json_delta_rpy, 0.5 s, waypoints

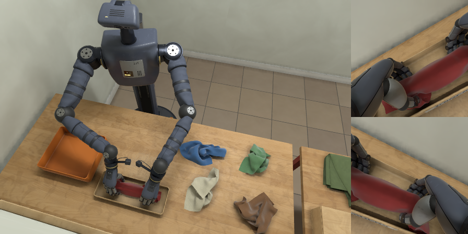R 670 -92 21, 8 21 -97, 94 -35 0, 51, tips 15 14 125, 21 80 126, 4 81 125, -13 80 122, -28 82 109. L 715 43 22, -7 -22 -97, -94 35 -1, 51, tips 15 -14 124, 21 -80 125, 4 -80 125, -13 -80 121, -27 -82 110. Base. Camera 1003 202 1219, -53 2 -85, 5 100 -1

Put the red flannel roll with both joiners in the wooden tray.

{"right": {"position": {"x": 0.0, "y": 0.0, "z": 16.0}, "rotation": {"roll": 0.1, "pitch": 0.0, "yaw": 0.0}, "grip": 0.53, "thumb": {"thumb_x": 0.1, "thumb_y": -0.3, "thumb_z": 0.0}, "index": {"index_x": 0.0, "index_y": 0.4, "index_z": 0.0}, "middle": {"middle_x": 0.0, "middle_y": -2.2, "middle_z": 0.0}, "ring": {"ring_x": 0.0, "ring_y": -1.1, "ring_z": 0.0}, "little": {"little_x": 0.1, "little_y": -0.4, "little_z": 0.3}}, "left": {"position": {"x": 0.0, "y": 0.0, "z": 16.0}, "grip": 0.52, "thumb": {"thumb_x": 0.0, "thumb_y": -0.3, "thumb_z": 0.0}, "index": {"index_x": 0.0, "index_y": 0.6, "index_z": 0.0}, "middle": {"middle_x": 0.0, "middle_y": 0.2, "middle_z": 0.1}, "ring": {"ring_x": 0.0, "ring_y": 0.2, "ring_z": 0.0}, "little": {"little_x": 0.1, "little_y": -0.2, "little_z": 0.0}}, "base": {"forward": 0.2, "left": 0.0, "turn_left": 0.0}}
